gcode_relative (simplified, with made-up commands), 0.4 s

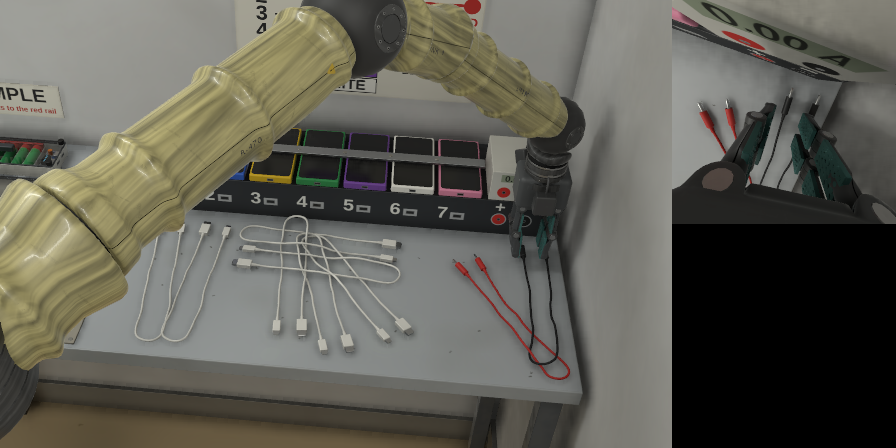R 895 -592 49, 1 -1 -100, 31 -95 1, 32. Base. Camera -232 -666 974, 72 27 -64, 37 -93 3

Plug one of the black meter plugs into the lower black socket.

G91 G1 X0.6 Y1.8 Z-13.3 A0.0 B0.0 C0.0 S19.8
